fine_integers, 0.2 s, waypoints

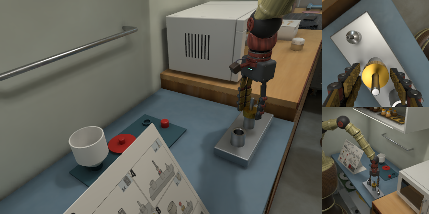R 302 -537 107, 0 0 -100, -67 74 0, 57. Base. Camera 339 135 524, 34 -78 -53, -93 -35 -8
30219,-53740,10729,11281,-29267,-2,5673,0,0,0

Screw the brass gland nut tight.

30205,-53748,10691,17887,-25719,-125,5676,0,0,0
